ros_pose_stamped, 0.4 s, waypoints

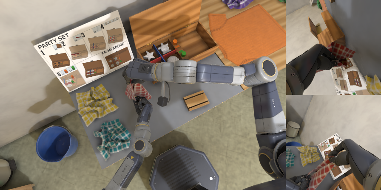R 574 99 310, 26 27 -93, 65 66 38, 0, tips 15 38 125, 24 48 125, 8 49 127, -10 43 56, -22 42 51. L 544 95 120, 94 18 -30, -19 98 0, 0, tips 15 -40 125, 24 -51 126, 5 -48 126, -10 -40 59, -21 -40 53. Base. Camera 303 173 946, 29 -14 -95, -47 -88 -1
right_pose: {position: {x: 0.5736, y: 0.0989, z: 0.3099}, orientation: {x: 0.373, y: 0.908, z: 0.178, w: 0.072}}
right_gripper: {position: 0.0000}
right_thumb: {thumb_x: 0.0147, thumb_y: 0.0378, thumb_z: 0.1254}
right_index: {index_x: 0.0244, index_y: 0.0482, index_z: 0.1251}
right_middle: {middle_x: 0.0083, middle_y: 0.0490, middle_z: 0.1266}
right_ring: {ring_x: -0.0101, ring_y: 0.0431, ring_z: 0.0559}
right_little: {little_x: -0.0220, little_y: 0.0420, little_z: 0.0509}
left_pose: {position: {x: 0.5440, y: 0.0954, z: 0.1198}, orientation: {x: -0.075, y: 0.802, z: 0.056, w: 0.590}}
left_gripper: {position: 0.0000}
left_thumb: {thumb_x: 0.0149, thumb_y: -0.0402, thumb_z: 0.1253}
left_index: {index_x: 0.0237, index_y: -0.0505, index_z: 0.1258}
left_middle: {middle_x: 0.0045, middle_y: -0.0485, middle_z: 0.1256}
left_ring: {ring_x: -0.0096, ring_y: -0.0401, ring_z: 0.0589}
left_little: {little_x: -0.0212, little_y: -0.0400, little_z: 0.0531}
base: {forward: 0.0000, left: 0.0000, turn_left: 0.000}

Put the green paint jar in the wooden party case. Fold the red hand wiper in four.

right_pose: {position: {x: 0.5731, y: 0.0961, z: 0.3075}, orientation: {x: 0.350, y: 0.919, z: 0.171, w: 0.069}}
right_thumb: {thumb_x: 0.0165, thumb_y: 0.0574, thumb_z: 0.1185}
right_index: {index_x: 0.0215, index_y: 0.0403, index_z: 0.1218}
right_middle: {middle_x: 0.0057, middle_y: 0.0397, middle_z: 0.1217}
right_ring: {ring_x: -0.0100, ring_y: 0.0427, ring_z: 0.0559}
right_little: {little_x: -0.0213, little_y: 0.0411, little_z: 0.0514}
left_pose: {position: {x: 0.5311, y: 0.0909, z: 0.1217}, orientation: {x: -0.073, y: 0.817, z: 0.050, w: 0.570}}
left_thumb: {thumb_x: 0.0168, thumb_y: -0.0587, thumb_z: 0.1187}
left_index: {index_x: 0.0211, index_y: -0.0412, index_z: 0.1227}
left_middle: {middle_x: 0.0049, middle_y: -0.0408, middle_z: 0.1215}
left_ring: {ring_x: -0.0106, ring_y: -0.0418, ring_z: 0.0563}
left_little: {little_x: -0.0215, little_y: -0.0417, little_z: 0.0509}
base: {forward: 0.0000, left: 0.0001, turn_left: 0.000}
